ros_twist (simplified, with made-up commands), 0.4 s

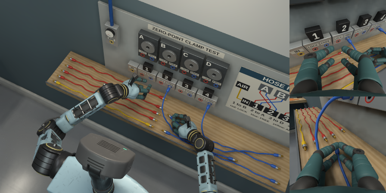R 586 -54 29, 49 77 -41, 84 -54 0, 0, tips 19 -2 131, 19 7 133, -19 11 133, -19 -7 133. L 599 117 174, 76 -37 -54, -43 -90 0, 16, tips 19 17 131, 19 -16 131, -19 -16 131, -19 17 131. Base. Camera -235 -261 1559, 48 22 -85, 44 -90 2

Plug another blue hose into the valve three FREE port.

right_twist: {linear: {x: -0.015, y: -0.007, z: 0.123}, angular: {x: -0.01, y: 0.01, z: -0.41}}
right_gripper: {position: 0.000}
right_thumb: {thumb_x: 0.000, thumb_y: 0.000, thumb_z: 0.000}
right_index: {index_x: 0.000, index_y: 0.000, index_z: 0.000}
right_middle: {middle_x: 0.000, middle_y: 0.000, middle_z: 0.000}
right_ring: {ring_x: 0.000, ring_y: 0.000, ring_z: 0.000}
left_twist: {linear: {x: 0.000, y: 0.000, z: 0.000}, angular: {x: 0.00, y: 0.00, z: 0.00}}
left_gripper: {position: 0.017}
left_thumb: {thumb_x: 0.000, thumb_y: 0.000, thumb_z: 0.000}
left_index: {index_x: 0.000, index_y: 0.000, index_z: 0.000}
left_middle: {middle_x: 0.000, middle_y: 0.000, middle_z: 0.000}
left_ring: {ring_x: 0.000, ring_y: 0.000, ring_z: 0.000}
cmd_vel: {linear: {x: 0.000, y: 0.000}, angular: {z: 0.000}}
